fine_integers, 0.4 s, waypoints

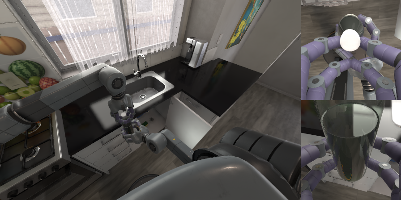R 495 -52 951, 80 39 -46, 44 -90 0, 53, tips 22 -36 175, 22 36 175, -22 37 175, -22 -36 175. L 477 -53 1113, -1 0 -100, 5 -100 0, 23, tips 22 20 175, 22 -23 175, -22 -6 175, -22 6 175. Camera 122 -36 1606, 62 -31 -72, -45 -89 0
49526,-5235,95130,-24373,-5579,-14840,5271,2206,-3573,17495,2211,3618,17518,-2211,3699,17495,-2211,-3648,17528,47698,-5289,111339,-31397,-808,84,2345,2188,1974,17469,2211,-2292,17488,-2211,-602,17508,-2211,617,17507

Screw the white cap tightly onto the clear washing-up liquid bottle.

49469,-5229,95196,-24312,-5583,-14930,3791,2206,-1414,16814,2211,618,16576,-2211,514,16495,-2211,-532,16529,47782,-4567,111385,-31183,3996,-24,891,2199,-797,16077,2211,1922,15195,-2211,3478,14625,-2211,-3468,14625
